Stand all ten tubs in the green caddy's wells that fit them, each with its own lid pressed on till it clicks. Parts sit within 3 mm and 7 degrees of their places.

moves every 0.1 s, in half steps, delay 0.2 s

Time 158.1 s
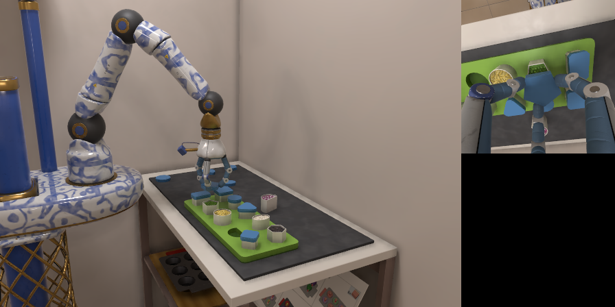C515 R485605541499600499524501597045t500472646i530517646m475515645e427487551

R499540498
R500528500m519493493
R500518500
R500514500
R500512500e510506509
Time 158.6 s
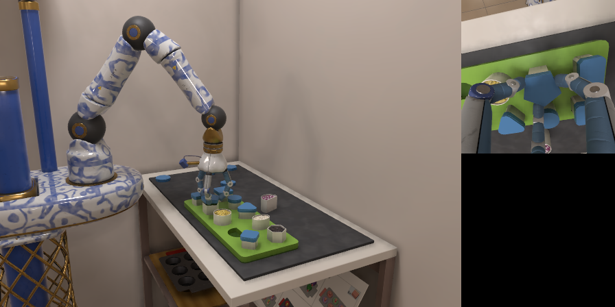C515 R485615540497600500524501597045t500472646i530517646m475515646e434491550

R500510500e508504510
Re503502503
hold
Rt501514495
hold
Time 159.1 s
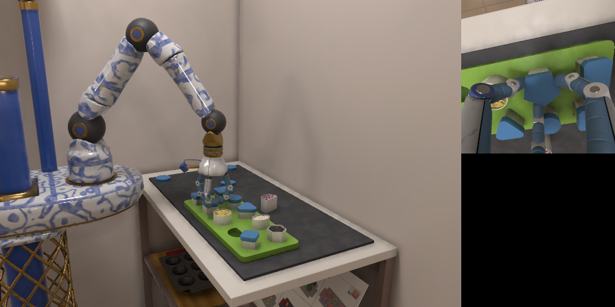C515 R485616540497600500524501597046t500472646i530517646m475515646e435492551

R500500500
R500506500
R500512500
R500516500
R498518501t501514495m518494494
R498518501
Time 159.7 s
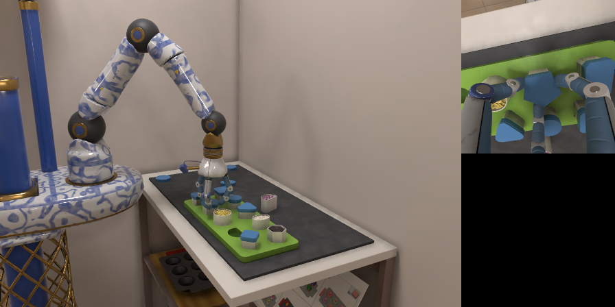C515 R485618540497600500524501597045t500472646i531517646m475515645e436492550

Rt500515494i477487491m519488492
R500508500
R500498500
R498498501
hold
hold
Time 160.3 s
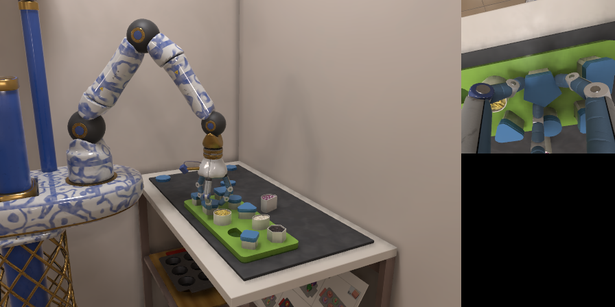C515 R485618540497600500524501597045t500472645i531517646m475514645e436492550

R500498500t500512496i481489494m516492494
Rt500505498i493496498m506497498
R500498500t500499500i501500500m499500500
R500496500t500499500i501500500m499500500
R499484503t500499500i501501500m499501500
R495472509t500498500i501501500m499501500
R485470526t500494500i504502500m495503500
R473478545t500490501i506503500m492505501
